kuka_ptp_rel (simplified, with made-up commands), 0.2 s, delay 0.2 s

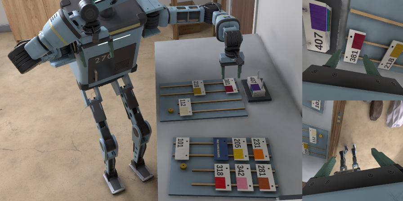R joints 141 37 -70 106 -60 115 -101, 398 -167 364, 0 0 -100, 0 -100 0, 110. L joints 99 74 -72 100 85 -91 -4, 475 460 74, 0 0 -100, -49 -87 0, 66. Torso joints 396. Base. Camera 1655 -552 1088, -73 35 -59, 49 87 -9

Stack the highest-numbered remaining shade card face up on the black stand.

L: PTP_REL {A1 -0.09, A2 0.06, A3 -0.03, A4 0.04, A5 -0.02, A6 0.11, A7 -0.01}
